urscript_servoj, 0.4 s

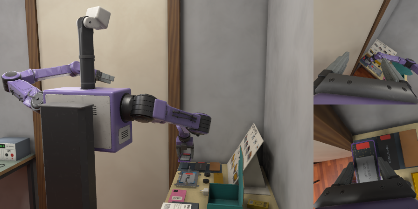R joints 64 46 99 79 45 65 12, 643 -272 883, 40 6 -91, 14 -99 0, 70. L joints 146 69 53 115 132 35 -26, 533 151 1332, 54 -78 -32, -77 -61 20, 94. Torso joints 834. Base. Camera -1095 -721 1446, 93 34 -14, 34 -94 -1
servoj([1.1172, 0.8079, 1.7312, 1.3736, 0.7796, 1.1365, 0.2037]) # right
rq_move(66) # right
servoj([2.5537, 1.2094, 0.9216, 2.0071, 2.3057, 0.6094, -0.4578]) # left
rq_move(0) # left
set_torso([0.834])
set_base([0.000, 0.000, 0.0000])

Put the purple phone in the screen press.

servoj([1.0383, 1.1780, 1.7007, 1.8446, 0.7033, 1.0950, 0.3814]) # right
rq_move(81) # right
servoj([2.5551, 1.2110, 0.9205, 2.0081, 2.3039, 0.6097, -0.4569]) # left
set_base([0.000, 0.000, 0.0002])
